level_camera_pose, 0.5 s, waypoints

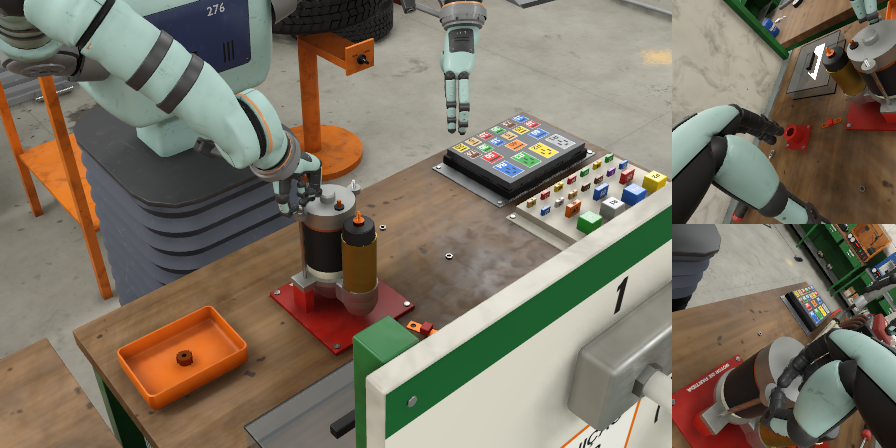R -68 613 853, 0 100 0, 63 0 78, 1, tips 15 28 90, 15 46 92, 6 37 53. L 151 543 995, 0 100 0, 3 0 100, 81, tips 13 10 103, 18 -89 104, 3 -90 105. Base. Camera 795, -2 60 80, 100 3 0
R483653463500600500563500578001t500500500i500500500m500500500 L538636499500600500503500600081t500500500i500500500m500500500 B500500500

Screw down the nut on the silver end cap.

R483654463500600500599500483000t501508496i501492496
